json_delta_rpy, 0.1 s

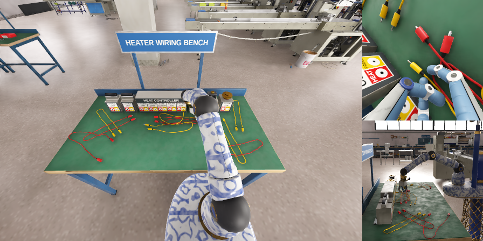R 664 -3 21, 9 -47 -88, -17 86 -48, 27, tips 0 29 102, 15 10 148, -15 11 147. Base. Head 0 49. Camera 18 151 711, 66 0 -75, 0 -100 0

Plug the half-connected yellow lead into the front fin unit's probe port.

{"arm": {"position": {"x": -2.7, "y": -0.4, "z": 0.3}, "rotation": {"roll": 0.1, "pitch": 0.1, "yaw": -1.7}, "grip": 0.23}}
